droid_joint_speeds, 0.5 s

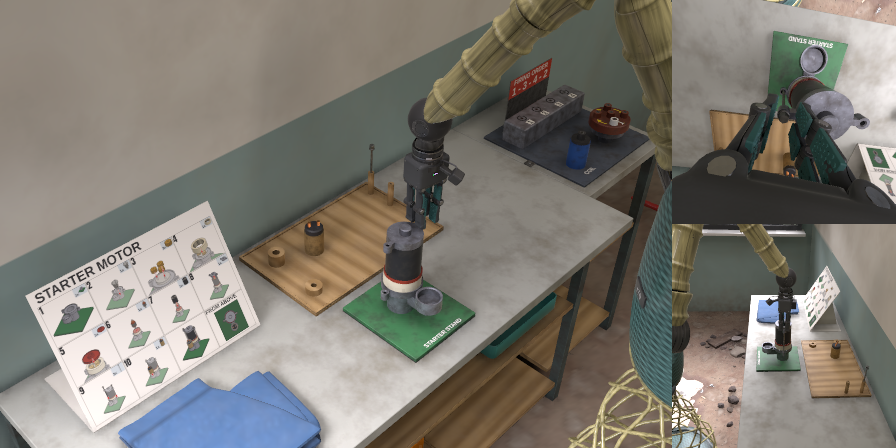R joints 155 -9 -13 126 26 -34 21, 586 -275 240, 0 1 -100, 78 63 1, 26. Torso joints 614. Camera 689 1177 1358, 4 -78 -62, -100 -5 0

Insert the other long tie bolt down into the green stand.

[0.08, -0.02, -0.10, -0.06, -0.03, -0.17, -0.04, 0.77, -0.001]
